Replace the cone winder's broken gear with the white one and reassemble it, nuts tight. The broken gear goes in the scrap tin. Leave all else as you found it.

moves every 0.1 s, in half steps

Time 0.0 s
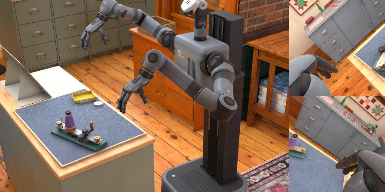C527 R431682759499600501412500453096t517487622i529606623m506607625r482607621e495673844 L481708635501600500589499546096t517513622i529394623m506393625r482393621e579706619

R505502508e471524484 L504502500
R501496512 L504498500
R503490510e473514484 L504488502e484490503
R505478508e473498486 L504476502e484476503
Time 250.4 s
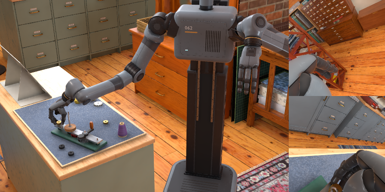C527 R384756689500600499403500523019t517530623i525565624m506566624r487540564e482714741 L587665591501600501529499596096t517513622i529394623m506393625r482393621e667663650

R500502506498402500500t500508499i500498500m500495499r500500497
R500500506498394500500t500509498i500498500r500500497
R500502506498392500500t500511497i500497499m500495498r500500497
R500502504498390500500t500512497i500496499m500494498r500500497
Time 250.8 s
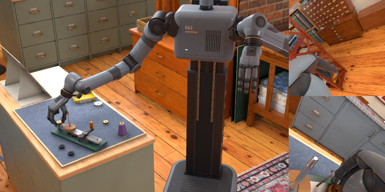C527 R384756689500600499414499449019t517529623i525565624m506565624r487540561e477708760 L588665591501600501529499596096t517513622i529394623m506393625r482393621e667663650

R500502504498394500500
R500502506498398498500r500501498
R498502504498416498500m500495498r500501498
R498500502498454500500
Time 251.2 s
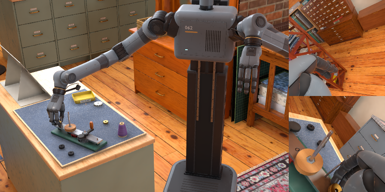C527 R384755689499600500465499406019t517530623i525565624m506565624r487541558e464694764 L587665591501600501529499596096t517513622i529394623m506393625r482393621e667663650

R500500502498486500500t500507498i500498499m500497499
Rt500502500i500499500m500499500r500500501
R502502500500516498500t500499500i500501500m500501500r500499501e506520473
R502504500500554498500t500499500i500502500m500502500e533544483
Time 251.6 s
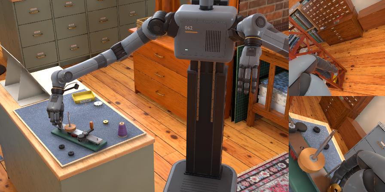C527 R384755689499600499472499404021t518528624i525566624m506565624r487541558e465695763 L587665591501600501529499596096t517513622i529394623m506393625r482393621e667663650

R502504500500586500500t499499500i500503500m500503500
R502500500500602502500t500499499m500503500e554558468
R504498498500608502500
R504500498500608502500i500499500
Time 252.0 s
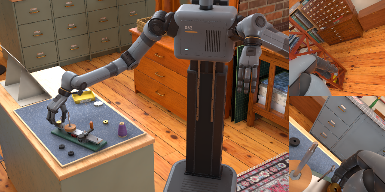C527 R384755689500600499416500446025t517527623i525568624m506568624r487540558e477708760 L587665591501600501529499596096t517513622i529394623m506393625r482393621e667663650

R502502498500608502500t499503500i500498500m500497500r500500509
R502502498502610502500i500496500m500495500
R502500498502598502500t499501500i500499500m500498500r500500507
R502500498502558502500t501502500
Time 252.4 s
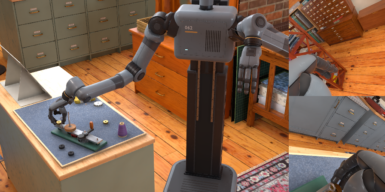C527 R384756689500600498402500521022t516527623i525566624m506566625r487540566e483714741 L587665591501600501529499596096t517513622i529394623m506393625r482393621e667663651

Rt501507498i500498499m500499498r500500497
Rt502511497i500496499m500496498
R502500504500490500500t501506499i500498500m500497499
R502500504500452500500t500506499i500497500m500496500r500500497
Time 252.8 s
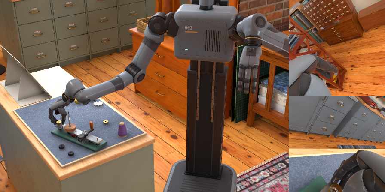C527 R384756689499600499404500529020t517529623i525565624m506566624r487540564e483714739 L587665591501600501529499596096t517513622i529394623m506393625r482393621e667663651

R502500504500412500500t500508498m500496499r500500497e483488566
R502500504498394500500t500510498i500496499m500495499
R502502504498390498500t500511497m500495498r500500497
R500502504498392498500
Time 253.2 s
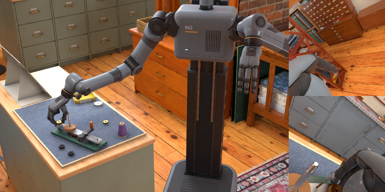C527 R384756689500600499411499455019t517529623i525565624m506565624r487540561e479710757 L587665591501600501529499596096t517513622i529394623m506393625r482393621e667663650

R500502504498392500500t500512497i500495499m500494498r500501497
R500502506498394500500
R500502504498404498500e429448466
R500500502498440498500r500501499
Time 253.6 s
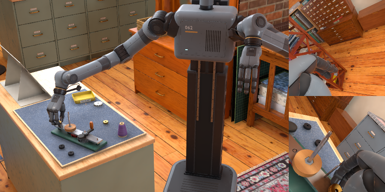C527 R384755689499600500467499406019t517529623i525564624m506565624r487541558e466697763 L587665591501600501529499596096t517513622i529394623m506393625r482393621e667663650

R500500502498478498500t500509498i500496499m500496499
Rt500503499i500499500m500499500
R500500502500506500500t500500499i500501500m500501500r500499501
R500502502500542500500t500499500i500502500m500502500
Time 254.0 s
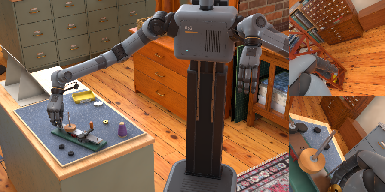C527 R384755689499600499475499403021t517528623i525565625m506565624r487542557e464696762 L587665591501600501529499596096t517513622i529394623m506393625r482393621e667663650

R502504500500578500500t500499500i500503500m500502500
R504502500500596500500t500499500m500502500e547550482
R504500500500602502500
R504498496500604502500
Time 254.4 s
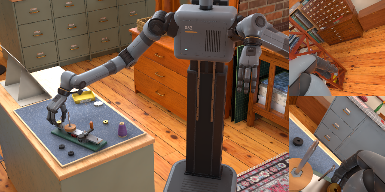C527 R384755689500600499420500440025t517526623i525568625m506567624r487541558e475705763 L587665591501600501529499596096t517513622i529394623m506393625r482393621e667663650

R504500496500606502500t500501500i500499500r500499508
R502502498500608502500t500501500i500499500
R502504500502608502500t500505500i500498500m500498500r500500506
R502502500502576500500t501509498i500496499m500496499r500501499
